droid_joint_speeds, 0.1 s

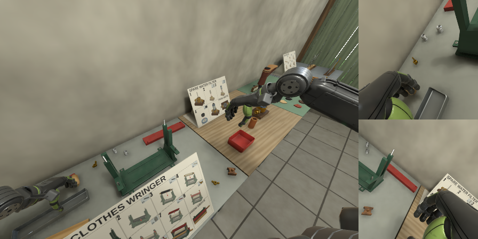R joints 107 84 -92 115 93 -66 8, 434 -340 335, 0 0 -100, 91 41 0, 35, tips 15 22 124, 21 72 125, 4 72 125, -13 73 122, -28 75 109. L joints 36 80 -62 111 54 -41 36, 418 379 87, -8 1 -100, -99 12 9, 76, tips 15 -1 124, 21 -92 125, 4 -92 125, -12 -93 122, -27 -94 107. Torso joints 473. Base. Head -14 40. Camera 104 -21 670, 75 -19 -64, -25 -97 0

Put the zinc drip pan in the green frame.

[0.00, 0.00, 0.00, 0.00, 0.00, 0.00, 0.00, 0.63, 0.000, 0.000, 0.000, 0.000, 0.000, 0.000, 0.000, 0.000, 0.000, 0.000, 0.000, 0.000, 0.000, 0.000, 0.000, 0.09, 0.06, -0.05, -0.24, 1.01, 0.24, -1.56, 0.20, 0.000, 0.000, 0.000, 0.000, 0.000, 0.000, 0.000, 0.000, 0.000, 0.000, 0.000, 0.000, 0.000, 0.000, 0.000, 0.000, 0.000, 0.000, 0.00, 0.00, 0.00]
